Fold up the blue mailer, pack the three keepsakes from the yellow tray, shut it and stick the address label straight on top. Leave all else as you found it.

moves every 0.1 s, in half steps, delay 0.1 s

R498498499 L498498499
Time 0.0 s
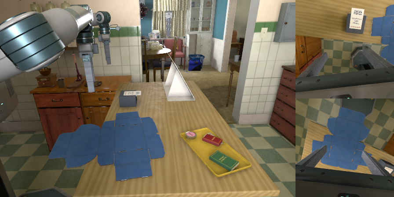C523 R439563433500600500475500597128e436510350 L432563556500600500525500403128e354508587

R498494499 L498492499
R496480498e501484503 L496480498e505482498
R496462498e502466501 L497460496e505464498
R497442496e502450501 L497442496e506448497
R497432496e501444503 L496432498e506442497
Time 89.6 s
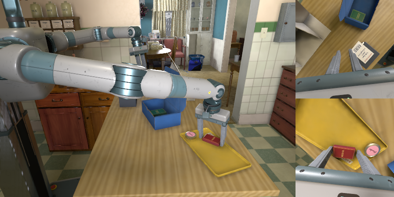C523 R567630425514598516424500565088e482542382 L490583554519597482433500426030e406521612

R497496501500500500497
hold
R497496501500500500497
hold
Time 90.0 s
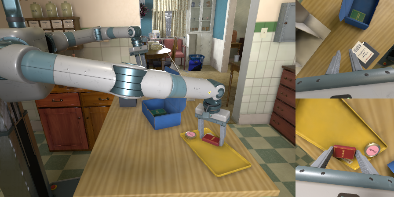C523 R567630426514598516424500565082e482542382 L490583554519597482433500426030e406521612

R496498498500500500497
hold
R496498498501500498497
hold
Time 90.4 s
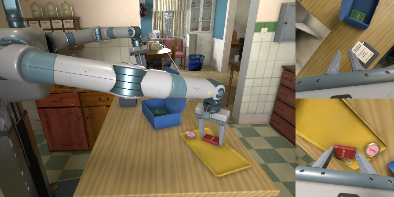C523 R567630426513598516424500565077e482542382 L490583554519597482433500426030e406521612

hold
R496498498500500500500
hold
hold
hold
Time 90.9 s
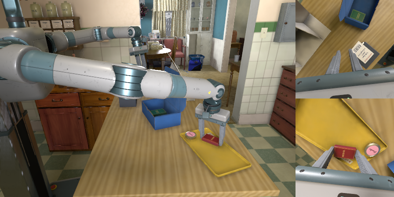C523 R567630426514598516424500565077e482542381 L490583554519597482433500426030e406521612

R497472501
R497442501
R498406499
R491384500500502500500e500438482
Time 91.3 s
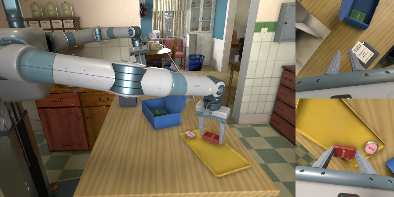C523 R567625426514598516424500565077e482540380 L490583554519597482433499426030e406521612

R468378506500510500500e497422462
R438388515500520500500
R406420525500532500500
R380456532499542502500
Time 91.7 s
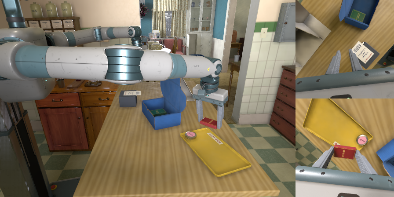C523 R562607427516598515429501570077e481528373 L490583554519597482433499426030e406521612

R362482541501550503500
R350494550501556503500e482462461
R353500570502556501500e496468495
R364502596502550501500e511476535
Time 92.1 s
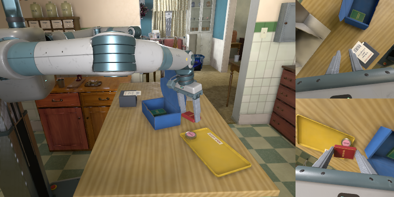C523 R541603434519598510451501587077e477520362 L490583554519597482433499426030e406521612

R393506622501536503500e526486579
R428506647e536498616
R455508659e538506639
R473508664e532510650
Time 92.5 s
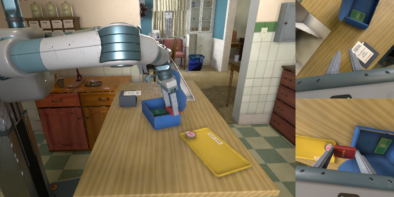C523 R525604454520598506468500595077e479516371 L490583554519597483433500426030e406521612

R481508648
R486504621
R490500580
R492500541
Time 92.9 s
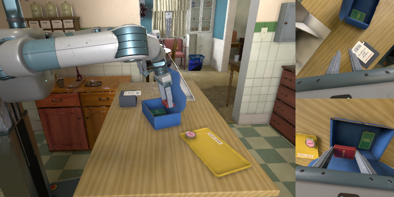C523 R522605478519598506469500595077e484517393 L490583554519597482433499426030e406521612

hold
hold
hold
R498498499501500498500
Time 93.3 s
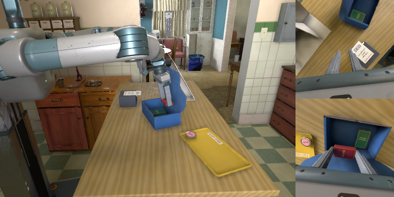C523 R522605481520598506469500595077e484518398 L490583554519597482433500426030e406521612

hold
hold
hold
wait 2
R500498496
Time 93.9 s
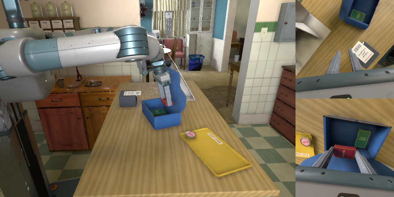C523 R522605481520598507469500595077e484518398 L490583554519597482433499426030e406521612

R501498494
hold
hold
hold
R499502497
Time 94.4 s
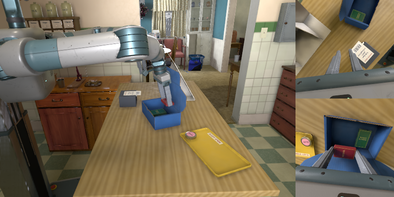C523 R522605481520598507469500595077e484518397 L490583554519597482433499426030e406521612

R501526498
R504554497
R506578497e505550521
R508588497e503552520
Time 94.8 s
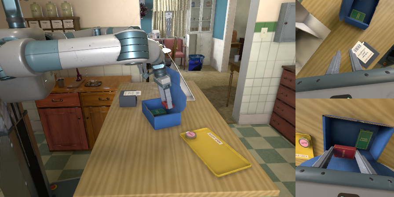C523 R523611481520598507469500595077e484520398 L490583554519597482433499426030e406521612

R505582498
R501570498
R499558497
R497550496
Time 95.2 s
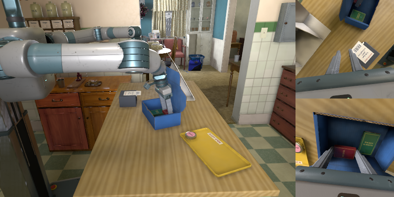C523 R524624481520598506469500595077e485528400 L490583554519597482433499426030e406521612

R499534497
R498518499500502500509
hold
hold
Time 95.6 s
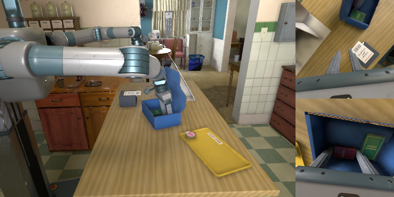C523 R524630481520598506469500595086e485533401 L490583554519597482433499426030e406521612

hold
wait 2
R497464496
R496428495
R494390495e499434484
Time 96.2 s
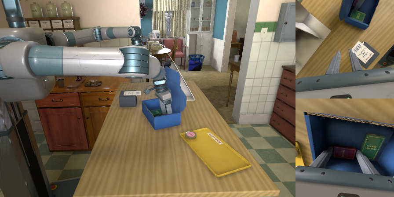C523 R524629481520598506470500595086e485532401 L490583554519597482433499426030e406521612

R491376486e497424476
R493380458500498504500e495430454
R494400420498500508500e491446430
R500436378495500513500e486466405
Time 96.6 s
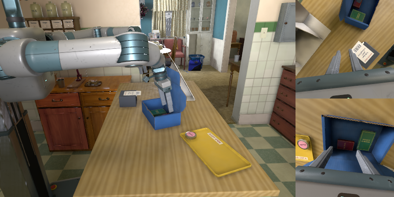C523 R523611479520598506469500595086e484521396 L490583554519597482433499426030e406521612

R505468352496500516500e482484391
R514490340495500518500
R520496346495496518478
R526500376493478514500
